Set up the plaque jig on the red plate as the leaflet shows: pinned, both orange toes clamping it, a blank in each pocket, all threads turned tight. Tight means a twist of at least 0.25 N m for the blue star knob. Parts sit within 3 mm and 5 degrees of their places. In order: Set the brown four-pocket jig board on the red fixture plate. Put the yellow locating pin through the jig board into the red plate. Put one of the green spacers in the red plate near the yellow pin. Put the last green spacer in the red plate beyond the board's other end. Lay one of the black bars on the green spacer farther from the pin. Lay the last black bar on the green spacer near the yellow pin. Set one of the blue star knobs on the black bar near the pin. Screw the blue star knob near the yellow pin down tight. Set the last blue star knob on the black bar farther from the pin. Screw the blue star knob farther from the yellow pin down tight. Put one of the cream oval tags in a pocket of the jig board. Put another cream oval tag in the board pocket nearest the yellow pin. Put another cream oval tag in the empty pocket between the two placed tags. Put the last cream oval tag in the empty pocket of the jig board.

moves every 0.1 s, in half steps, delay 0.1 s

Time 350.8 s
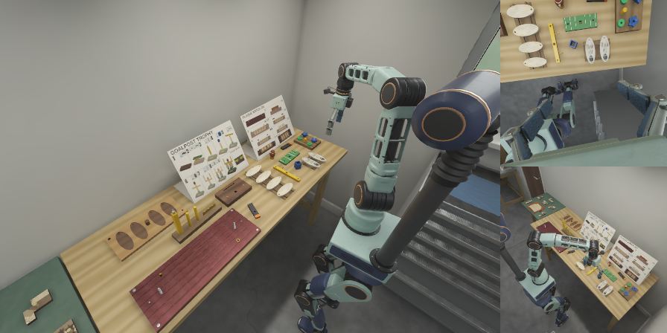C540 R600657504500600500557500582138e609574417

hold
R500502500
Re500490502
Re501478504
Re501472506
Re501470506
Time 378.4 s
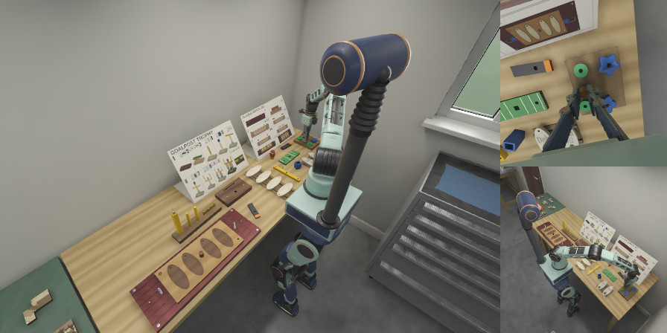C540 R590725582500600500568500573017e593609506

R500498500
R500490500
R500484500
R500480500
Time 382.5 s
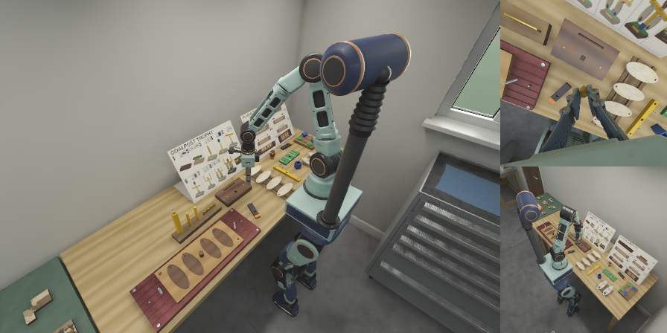C540 R492704456500600501500499600017e549567454

R470500379498482502500e464506481
R476500378498484502500e464508479
R483500375498484502500
R485502373498484500500
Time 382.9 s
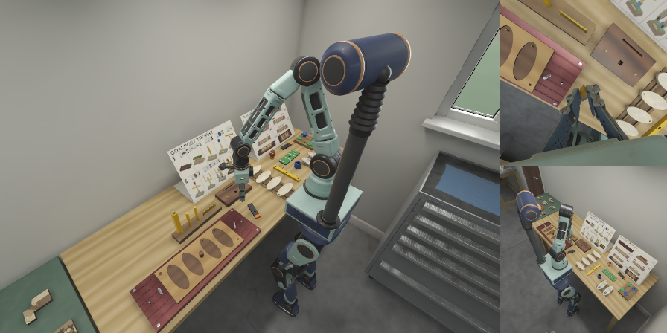C540 R485704430500600501488499599017e540568448

R487508375498484500500
R488516381498484502500
R490528398498486502500
R491538420498488502500
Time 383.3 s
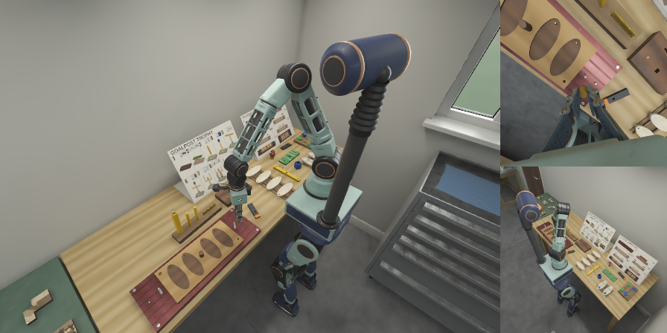C540 R483706402500600501475499597017e530572440

R492542453
R496538481498498500500
R501522496
R500506500
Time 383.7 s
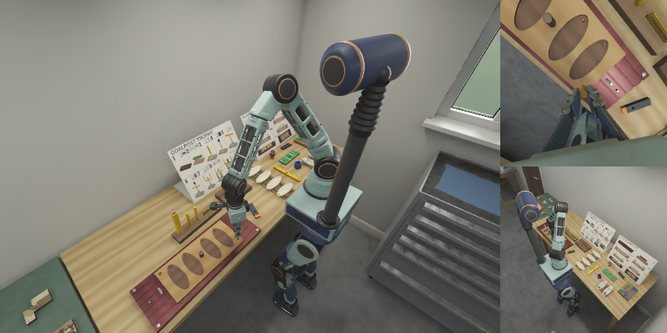C540 R481715391500600501470500595017e519578434

hold
hold
hold
hold
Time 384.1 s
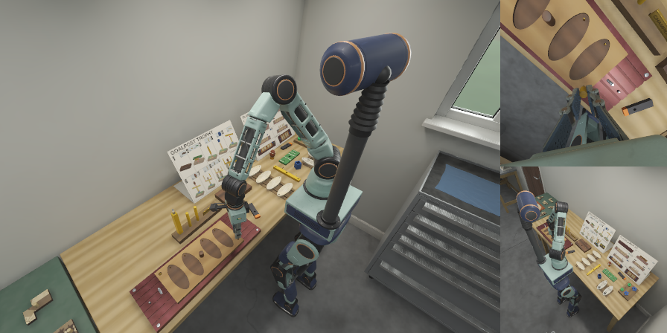C540 R481716391500600500470500595017e519578434

hold
R502502502
R506504503
R506506503500498502500
R502508502
R500512500500500500500
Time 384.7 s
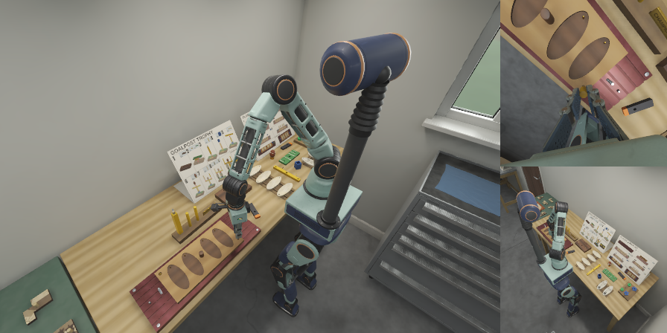C540 R482717391500600500470500595017e519578434

R500516498
R500518500
R500520500
R500520500
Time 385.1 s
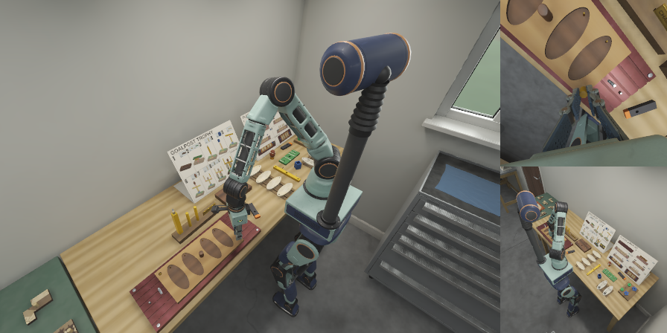C540 R482720391500600500470500595017e517580433

R500518498
R502510500
hold
hold
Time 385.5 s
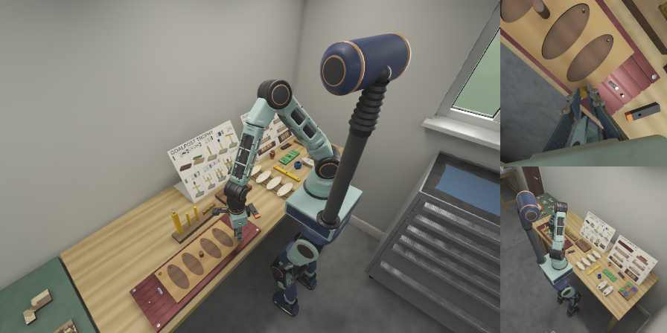C540 R482723391499600500470500595017e515581432

R502502500500500500513
R500498500
hold
hold
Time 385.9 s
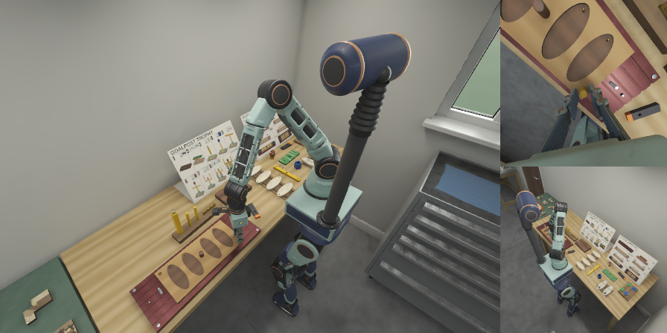C540 R482723391499600500470500595030e515581432

hold
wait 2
R502478500
R503456506500500500515
R508454543
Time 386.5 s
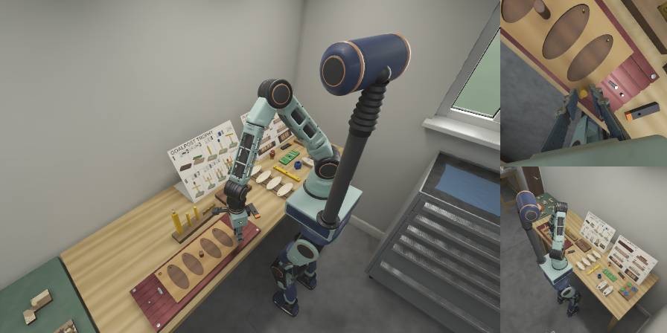C540 R482721391499600500470500595030e517580432

R511464584e549472555
R515480615500500498500
R517494625
R519500628
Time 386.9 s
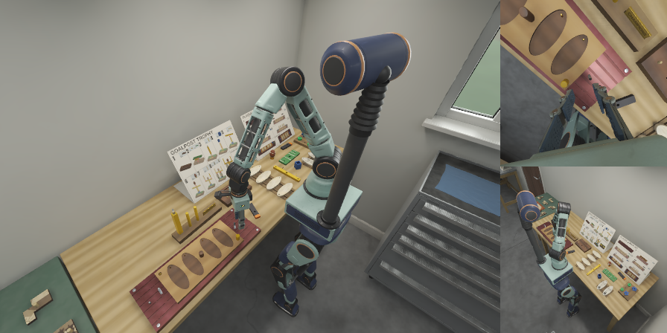C540 R484713407499600500470500595045e527573442

R519500626
R525500627
R529500627
R538500624
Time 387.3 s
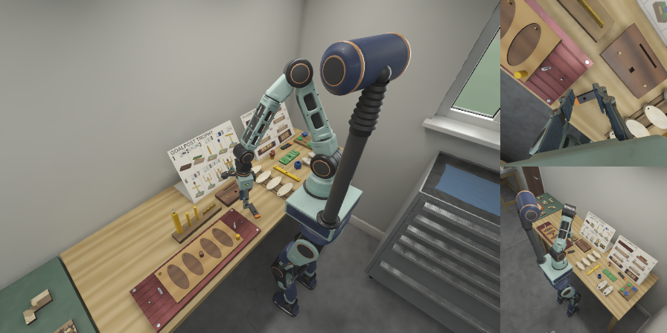C540 R488713435499600499470500595045e538571454

R547502619502500498500
R553500614e554498535
R560498611e556498534
R568500610e557498526
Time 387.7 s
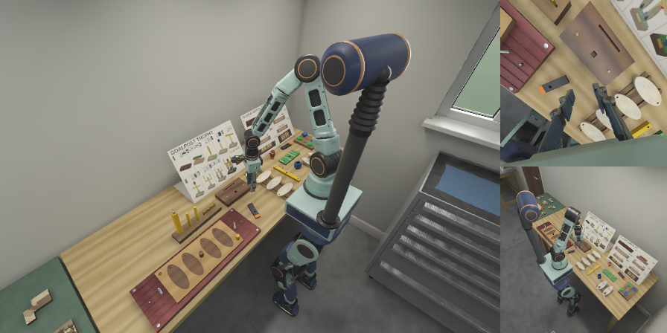C540 R498713462499600499470501595045e549570463

R573500605e556500522
R579500599e558500518
R586500596e556500518
R588500595e556504518
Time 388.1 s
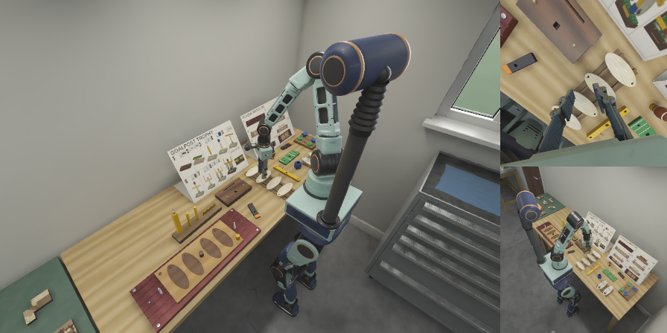C540 R514713485499600499470500595045e562570469

R590498595e556506516
R588498593e556510518
R589500591e556514522
R590500593e554518521
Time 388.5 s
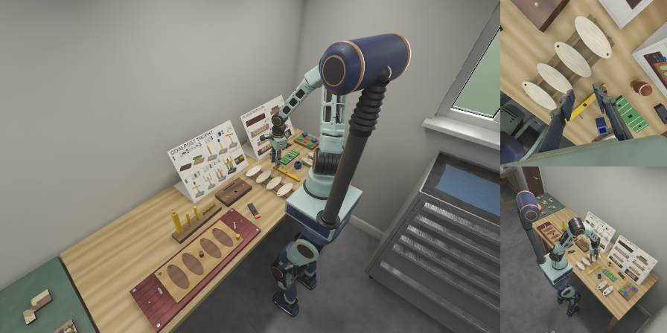C540 R533713506499600500470500595045e576572474

R590500593e553522523
R588498593e551526525
R588498595e549530525
R588500595e549534527
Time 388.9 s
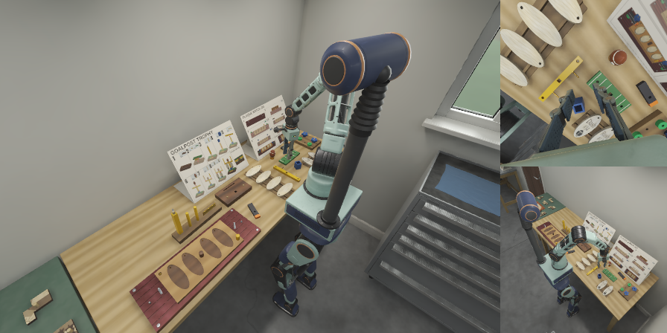C540 R552713526499600500469500595045e589577479

R588500593e547538528
R588500593e544540530
R588500595e542546532
R588498595e540550534
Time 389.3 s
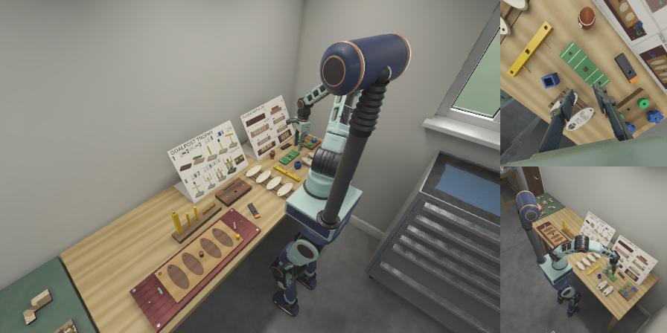C540 R572713547499600500469500595045e600585485

R587500590500502498500e536552533
R580504583e528554534
R569510574502500498500e520554531
R546520551
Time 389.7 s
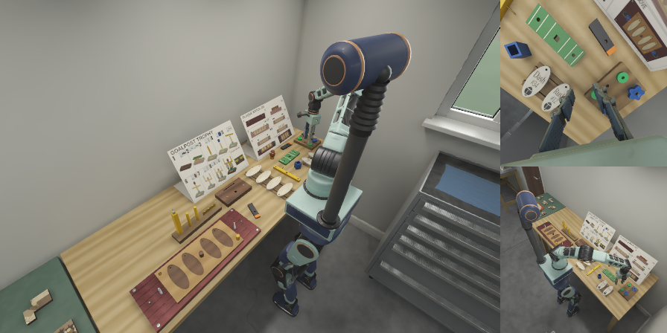C540 R591713567499600499470501595045e608597493

R525526526
R509516509
hold
R498500500
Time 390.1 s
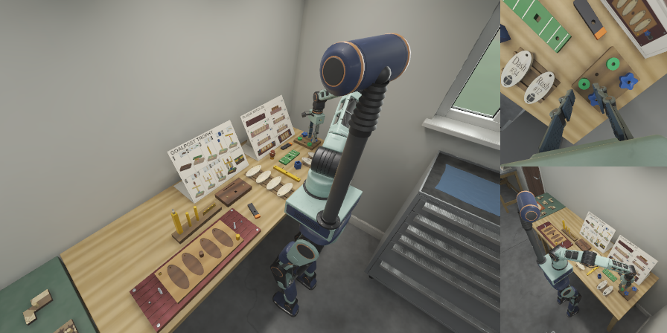C540 R598717574499600500470500595045e610605497

hold
hold
hold
R496514501
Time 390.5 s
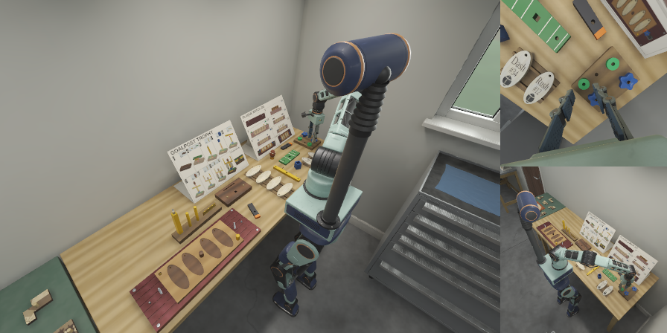C540 R598717574500600500470500595045e610604497

R492528501
R492534501
R496530501
R500528502
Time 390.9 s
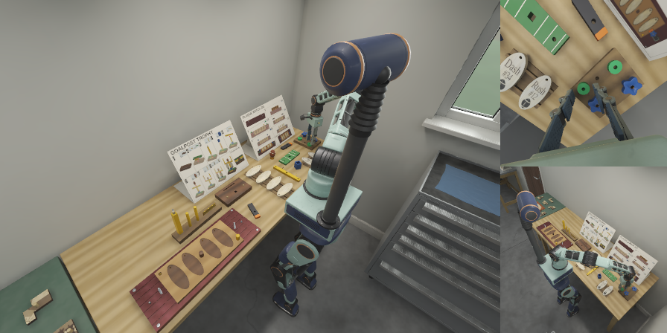C540 R596723574500600500470500595045e609607499

R500524500
R500514500
hold
hold
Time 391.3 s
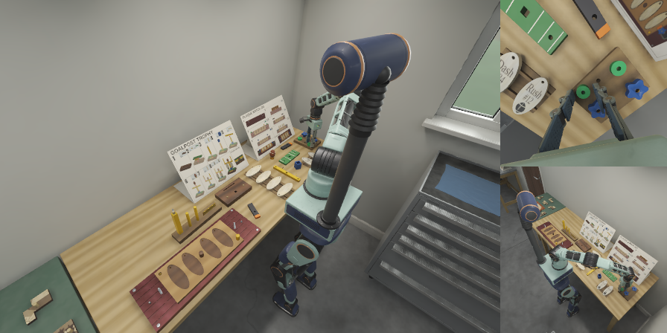C540 R596727574500600500470500595045e609609501

R500500500500500500460
R500500500500500500460
R500500500500500500460
R500500500500500500464
hold
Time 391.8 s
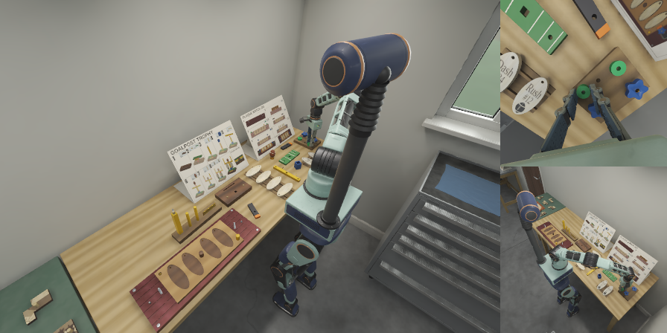C540 R596727575500600500470500595029e609609501

hold
R500496500
R500484500
R500468500
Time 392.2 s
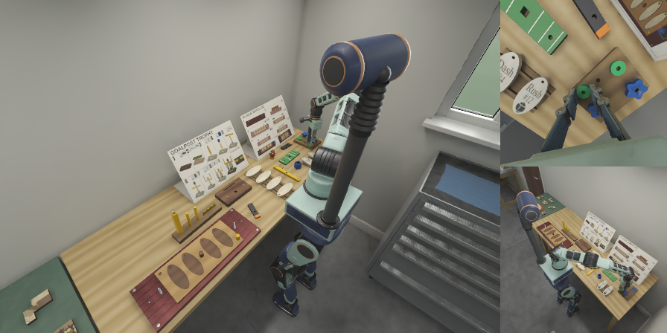C540 R596727574500600500470500595029e609609501

R500462498
R500464498
R500480500
hold
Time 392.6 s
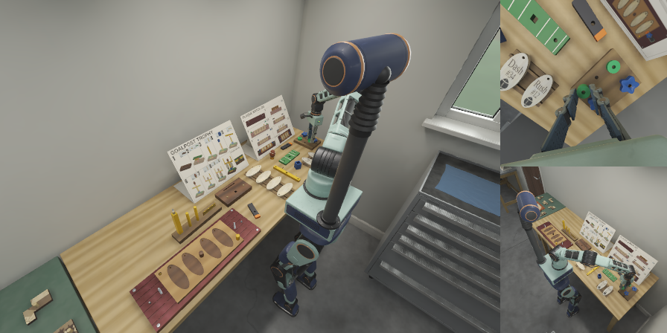C540 R596719574500600500470499595029e609605498

R500500500
hold
R498496498
R491484491
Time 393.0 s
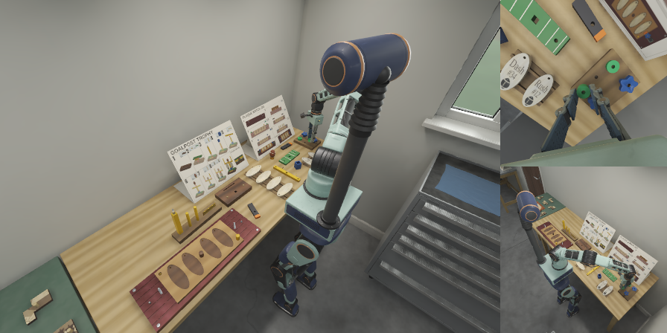C540 R596719574500600500470500595029e609605498

R479472479
R452470451
R427478428e478440465
R415488414e471442464
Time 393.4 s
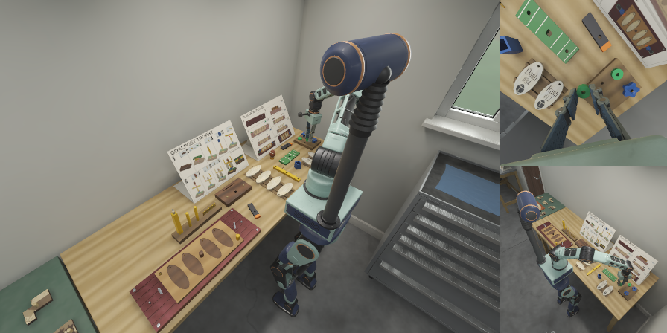C540 R589713567500600501470499595029e607598494

R411498409e464448467
R408502407e458452468
R409500409e455456472
R408500407e453462474
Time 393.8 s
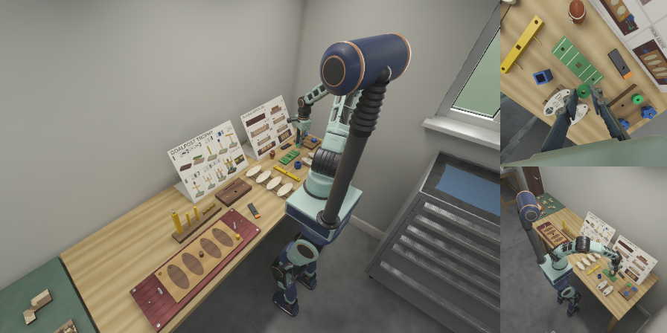C540 R569713547500600501470499595029e599585486

R408500407e451466473
R410500407e449470475
R410500407e447472477
R409502409e446478479
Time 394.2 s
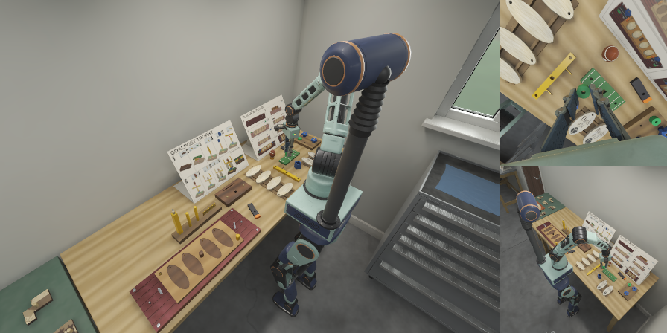C540 R549712526500600501470499595029e587577480

R409502411e446482479
R407500409e444484480
R409500409e446486481
R412500407e446490481
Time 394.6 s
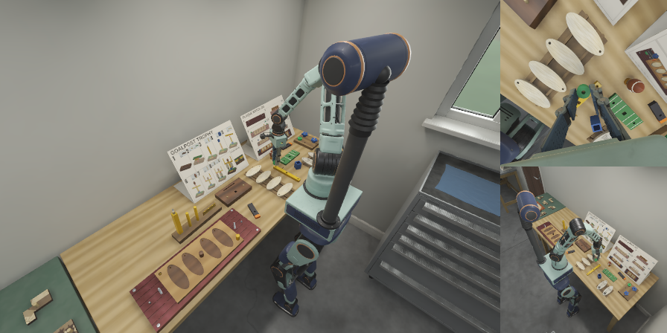C540 R529712506500600501470499595029e574572474

R414500404e444492480
R418500402e444494478
R423500399500502502500e447496477
R428500393
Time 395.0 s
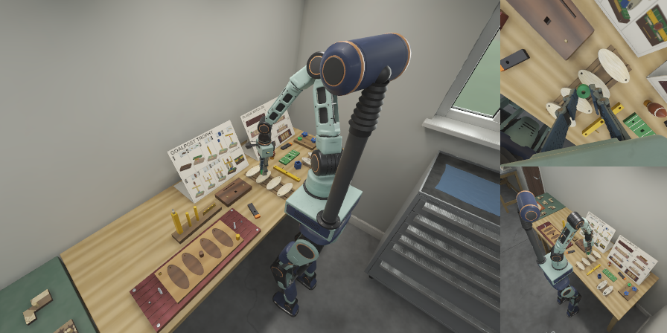C540 R511712484500600501470500595029e561570469

R434500388
R441502385
R449502384
R456500379
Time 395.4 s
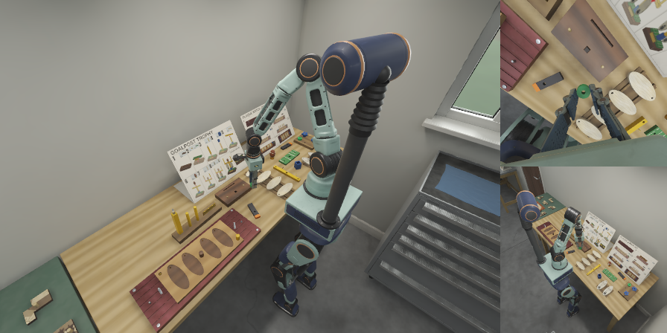C540 R497712459500600501471499596029e549570462

R462500376
R466504374
R468512377
R470524393
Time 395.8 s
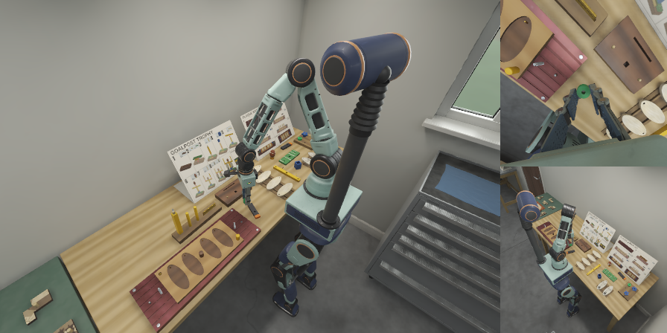C540 R490713432501600501471499596029e538570452

R477536414
R485540448
R493538477e463522493
R499522494
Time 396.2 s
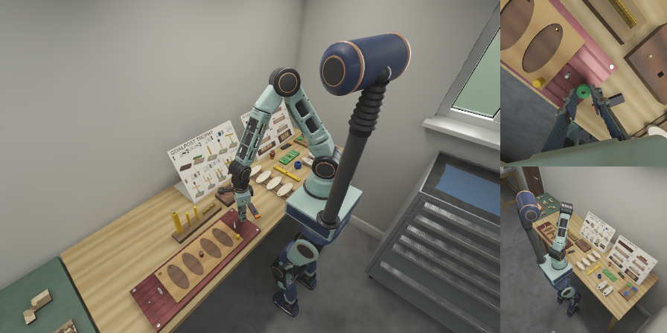C540 R486721416501600501471499596029e524576445

hold
hold
hold
hold
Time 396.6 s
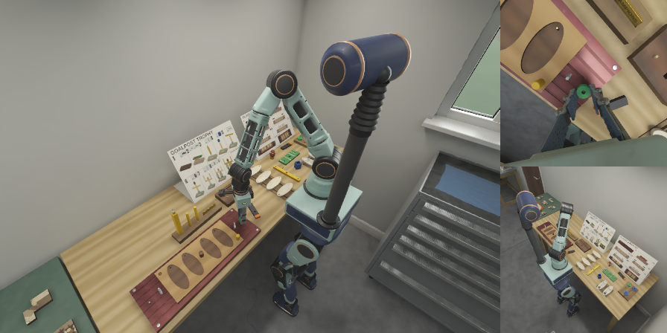C540 R486723415500600501471500596029e522577445

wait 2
R498504502
R496506501500500502500
R496508501
R498508502
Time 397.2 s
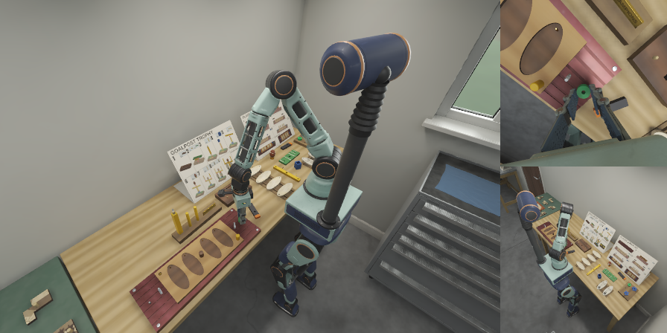C540 R485724416500600500471500596029e521578445

R500508502
R500510500
R500514500
R498514500
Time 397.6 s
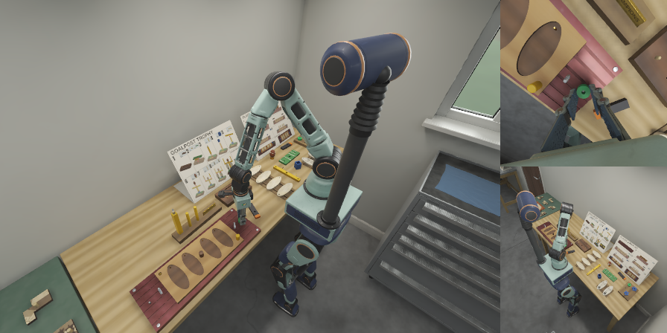C540 R485726416500600500471499596029e520579444

R498508500
hold
hold
R498502500498500500513
R498500500
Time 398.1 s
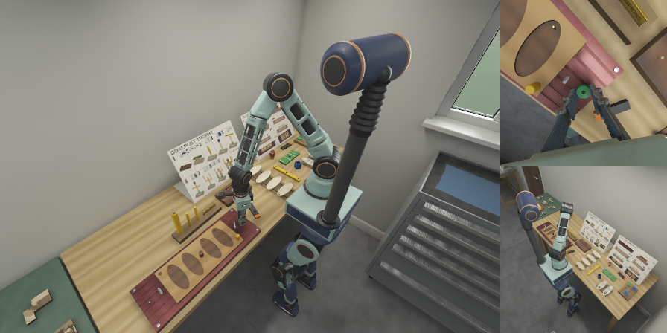C540 R485727416499600500471499596029e519580444

R500498500500500500500
hold
hold
hold
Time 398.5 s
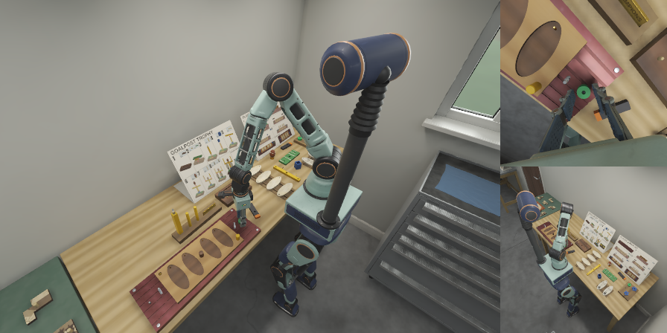C540 R485727416499600500471500596042e519579444

hold
hold
R500478502500500500503
R503456508
R510436534
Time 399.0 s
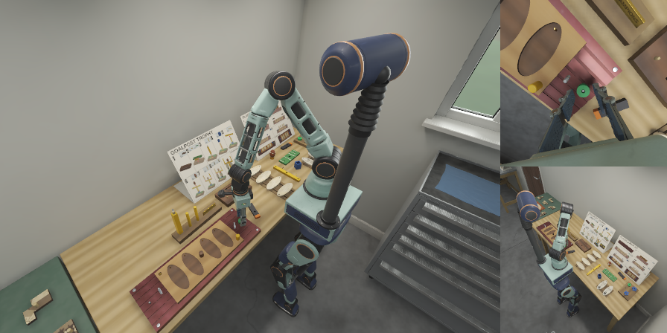C540 R485723416499600500471500596045e520578445

R518432563
R526446594500500498500
R533468613
R534484622
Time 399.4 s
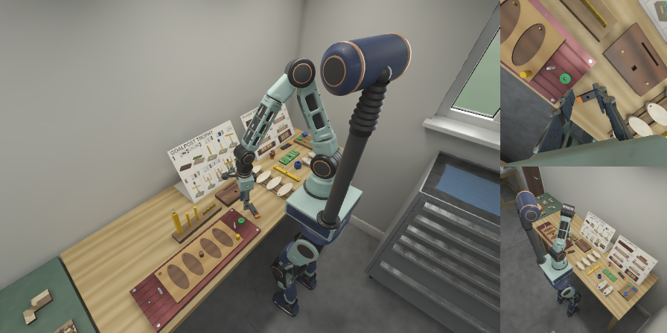C540 R489711432499600500471500596045e537570451

R538494624e553494541
R538498622e547500543
R542500621
R547500617
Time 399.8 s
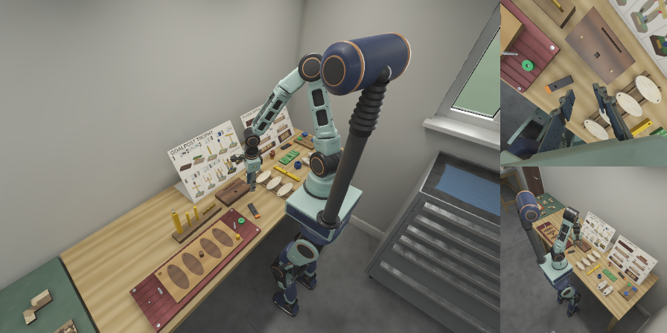C540 R497709459499600499471501596045e550568460

R553500616
R557500617502500498500
R561500615
R564500610
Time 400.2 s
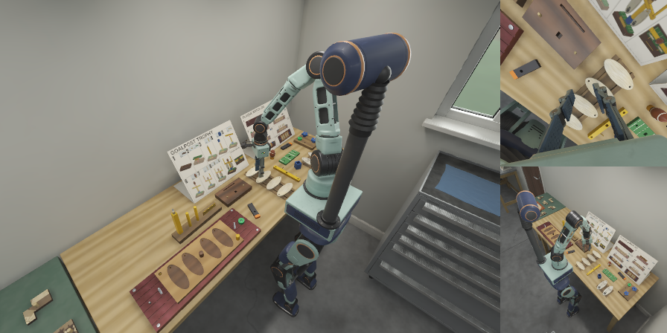C540 R509709485499600499471501596045e560569467

R568500608e550512533
R570498606e552516533
R571498604
R573500605
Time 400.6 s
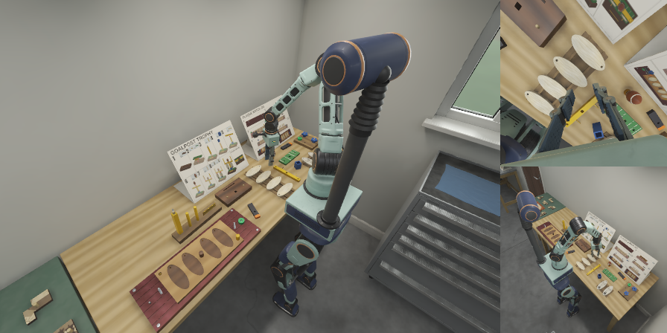C540 R524709509499600499471500596045e571572475

R573500605
R573500605
R573498603
R575500605
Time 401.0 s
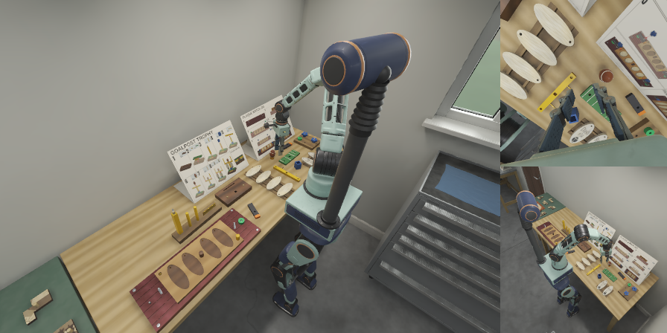C540 R539709532499600499470500596045e581578482

R573500605e543542538
R573500605
R575498605
R573498605
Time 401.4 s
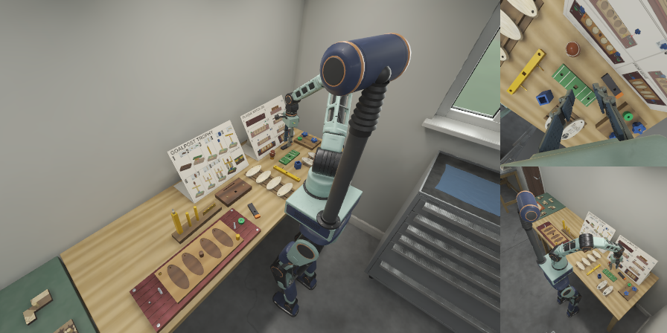C540 R556709555499600499471500596045e591587491

R573500605
R571502602
R571506602
R564518593
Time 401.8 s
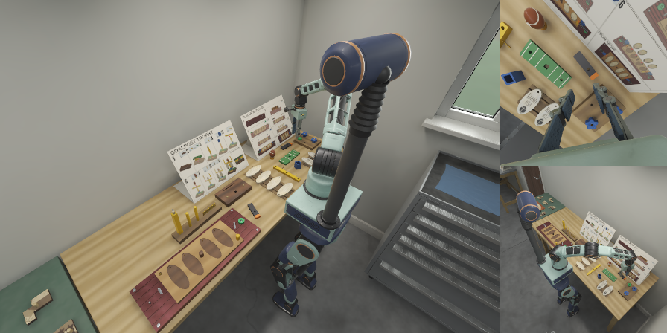C540 R572709577499600499471500596045e596600500

R552530578502498498500
R532536551
R513534524
R501520508
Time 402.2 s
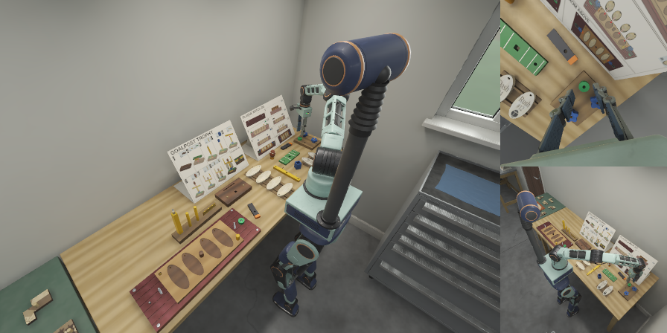C540 R582716591500600499470501595045e596616509

R498506502
hold
hold
hold
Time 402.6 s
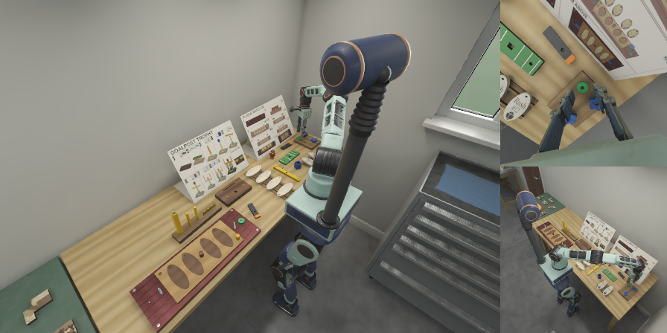C540 R582718592500600500470500595045e596617510

R500514498
R504528497e512514502
R504534497
R504530497
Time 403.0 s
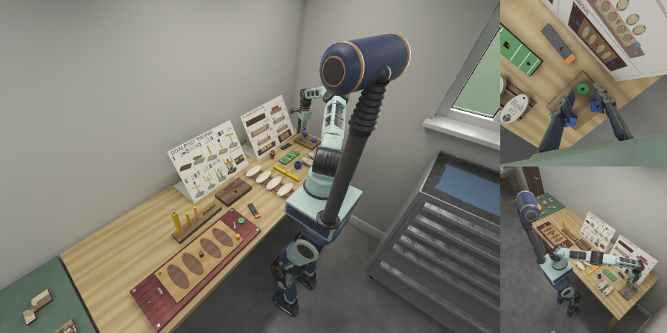C540 R582721591500600500470500595045e597619510

R502528498
R500524500
R500514500
hold
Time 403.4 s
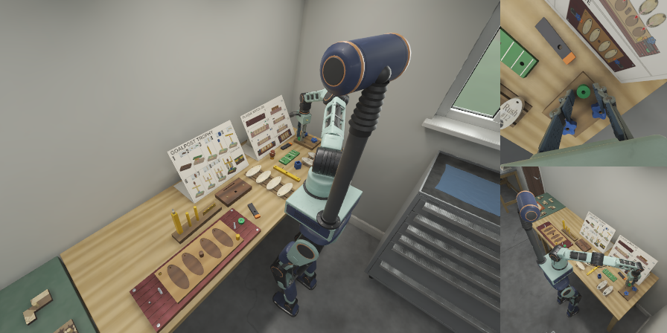C540 R582727591500600500470500595045e598622511

hold
R500500500500500500460
R500500500500500500460
R500500500500500500460
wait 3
R500500500500500500460
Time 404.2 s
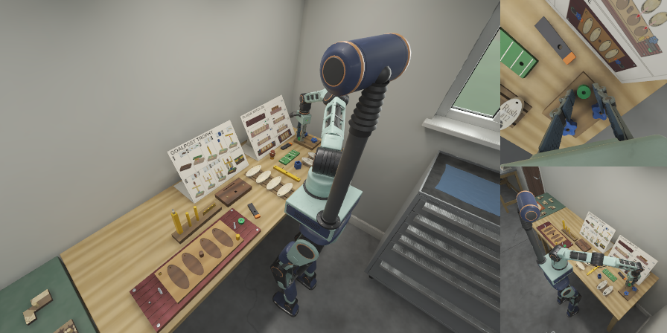C540 R582727591500600500470500595040e598622511

hold
R500498500
R500484500
R500470500
